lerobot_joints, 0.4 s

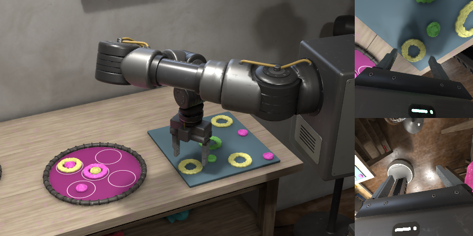R joints 147 45 -136 114 -75 33 148, 447 -378 327, 0 0 -100, 0 -100 0, 110. L joints 94 55 -114 128 -72 -11 113, 384 345 51, 0 0 -100, -74 -67 0, 82. Torso joints 725. Camera -932 779 1010, 82 -25 -51, -29 -96 -1
{"right_j1.pos": 146.9, "right_j2.pos": 45.3, "right_j3.pos": -135.6, "right_j4.pos": 114.3, "right_j5.pos": -74.9, "right_j6.pos": 33.3, "right_j7.pos": 147.8, "right_grip.pos": 100, "left_j1.pos": 93.7, "left_j2.pos": 54.9, "left_j3.pos": -114.2, "left_j4.pos": 128.1, "left_j5.pos": -71.6, "left_j6.pos": -11.2, "left_j7.pos": 113.1, "left_grip.pos": 75, "t1.pos": 724.5}

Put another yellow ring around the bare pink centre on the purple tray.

{"right_j1.pos": 147.0, "right_j2.pos": 45.3, "right_j3.pos": -135.6, "right_j4.pos": 114.3, "right_j5.pos": -74.9, "right_j6.pos": 33.3, "right_j7.pos": 147.7, "right_grip.pos": 100, "left_j1.pos": 90.4, "left_j2.pos": 54.5, "left_j3.pos": -114.6, "left_j4.pos": 125.8, "left_j5.pos": -69.6, "left_j6.pos": -13.7, "left_j7.pos": 111.0, "left_grip.pos": 75, "t1.pos": 724.5}
